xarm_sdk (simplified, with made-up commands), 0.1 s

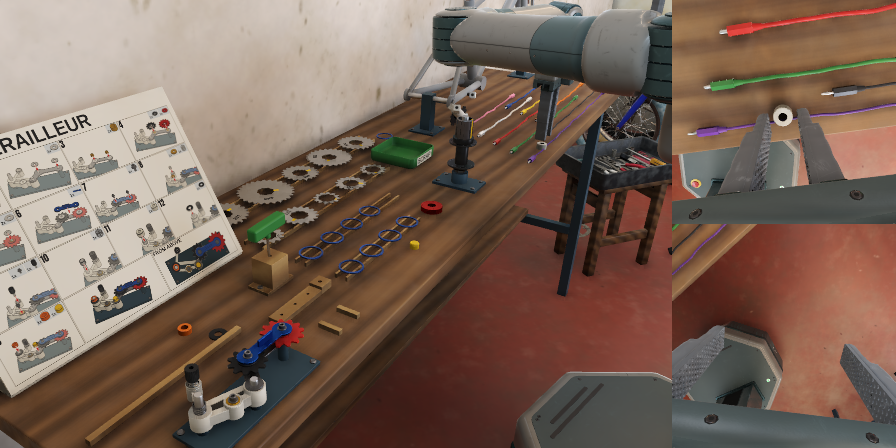R 326 -501 1009, 0 0 -100, -56 -83 0, 128. L 467 -179 820, 0 0 -100, 21 -98 0, 30. Base. Camera -215 1176 1323, 63 -62 -46, -70 -71 0
right.set_servo_cartesian([326.3, -501.3, 1008.5, -179.8, 0.0, -34.4])
right.set_gripper_position(850)
left.set_servo_cartesian([467.1, -178.9, 819.9, 180.0, -0.2, 11.9])
left.set_gripper_position(197)
base.move(0.0, 0.0, 0.0)

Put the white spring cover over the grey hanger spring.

right.set_servo_cartesian([326.6, -501.3, 1008.5, -179.9, -0.1, -34.4])
left.set_servo_cartesian([466.9, -177.3, 804.1, 180.0, -0.2, 11.9])
